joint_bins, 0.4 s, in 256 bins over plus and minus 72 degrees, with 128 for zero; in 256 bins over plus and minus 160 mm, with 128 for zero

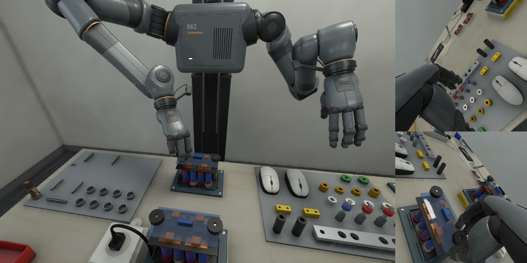R joints 97 63 -128 131 16 -37 100, 466 -66 857, 0 -1 -100, 86 51 -1, 31, tips 17 23 124, 26 71 124, 6 71 125, -13 40 67. L joints -2 38 2 139 26 -103 10, 438 346 946, -13 26 -96, -98 11 16, 96, tips 17 13 122, 29 -106 123, 6 -107 125, -18 -107 121. Torso joints 634. Base. Camera 885 39 1190, -85 -10 -52, -11 99 -2

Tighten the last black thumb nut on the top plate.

144 117 110 98 118 212 77 82 128 128 128 128 128 128 128 128 128 128 128 128 128 128 128 128 128 128 128 255 128 128 128 128 128 128 128 128 128 128 128 128 129 128 128 128
